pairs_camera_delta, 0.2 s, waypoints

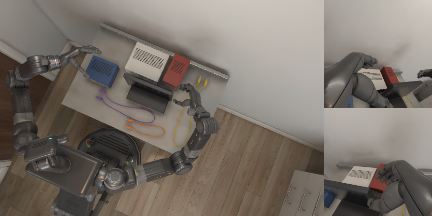R 75 -64 1122, -71 -19 68, 37 -92 14, 50, tips 15 14 124, 21 79 125, 4 79 125, -12 80 122, -27 82 109. L -303 -194 1070, 85 40 35, -40 91 -8, 96, tips 15 12 123, 21 -106 124, 4 -106 125, -13 -107 122, -28 -104 102. Base. Camera 1363, 0 -15 -99

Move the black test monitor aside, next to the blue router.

R: position x=+0 y=+0 z=+0 rotation rx=+0.1 ry=+0.0 rz=+0.0 grip=-1 thumb thumb_x=+1 thumb_y=+0 thumb_z=+0 index index_x=+0 index_y=+0 index_z=+0 middle middle_x=+0 middle_y=+0 middle_z=+0 ring ring_x=+0 ring_y=+0 ring_z=+0 little little_x=+0 little_y=+0 little_z=+0 | L: position x=+50 y=+19 z=+11 rotation rx=+0.4 ry=-6.1 rz=+3.1 | base forward=+0 left=+1 turn_left=+0.0
